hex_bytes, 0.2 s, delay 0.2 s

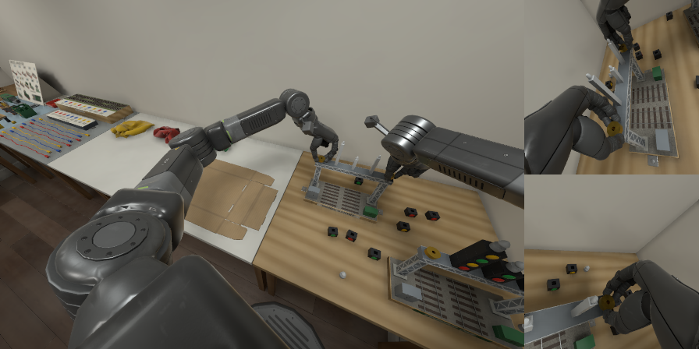R 381 420 380, 0 100 7, 91 -3 41, 14, tips 10 31 124, 24 62 125, 6 59 124, -10 42 56, -22 42 51. L 189 420 468, 3 100 -7, -100 3 -6, 17, tips 17 -29 124, 24 -60 125, 6 -61 125, -10 -42 56, -22 -41 52. Base. Head 40 43. Camera 587, -3 73 69, 100 5 0

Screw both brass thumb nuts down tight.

8158058028098037E1FBB76D72284E81787582780084481F8008008008008008007F07FE7FD8017FF7D7F5D8088C583B8137968268027A0826800800800800800800800800800800800
